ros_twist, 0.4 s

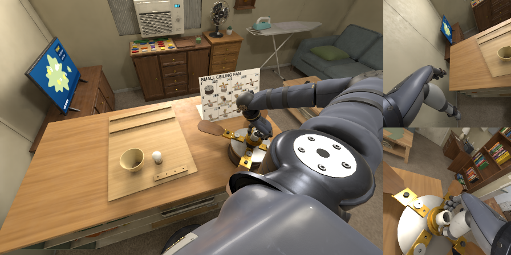R 236 -564 186, 0 0 -100, -84 -54 -1, 44, tips 15 17 124, 24 76 126, 6 76 125, -10 40 66, -22 40 59. L 379 332 484, 0 0 -100, -100 0 0, 96, tips 15 12 123, 21 -106 124, 4 -106 125, -13 -107 122, -28 -104 102. Base. Head -40 50. Camera 110 -49 760, 49 -41 -77, -64 -77 0

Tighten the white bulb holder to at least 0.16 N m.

right_twist: {linear: {x: 0.001, y: 0.001, z: 0.001}, angular: {x: -0.02, y: 0.00, z: 1.01}}
right_gripper: {position: 0.033}
right_thumb: {thumb_x: 0.002, thumb_y: 0.013, thumb_z: 0.000}
right_index: {index_x: -0.001, index_y: -0.019, index_z: 0.000}
right_middle: {middle_x: 0.000, middle_y: -0.016, middle_z: 0.000}
right_ring: {ring_x: 0.000, ring_y: 0.000, ring_z: 0.000}
right_little: {little_x: 0.000, little_y: 0.000, little_z: 0.000}
left_twist: {linear: {x: 0.000, y: 0.000, z: 0.000}, angular: {x: 0.00, y: 0.00, z: 0.00}}
left_gripper: {position: 0.096}
left_thumb: {thumb_x: 0.000, thumb_y: 0.000, thumb_z: 0.000}
left_index: {index_x: 0.000, index_y: 0.000, index_z: 0.000}
left_middle: {middle_x: 0.000, middle_y: 0.000, middle_z: 0.000}
left_ring: {ring_x: 0.000, ring_y: 0.000, ring_z: 0.000}
left_little: {little_x: 0.000, little_y: 0.000, little_z: 0.000}
cmd_vel: {linear: {x: 0.000, y: 0.000}, angular: {z: 0.000}}
head: {pan: 0.00, tilt: 0.00}
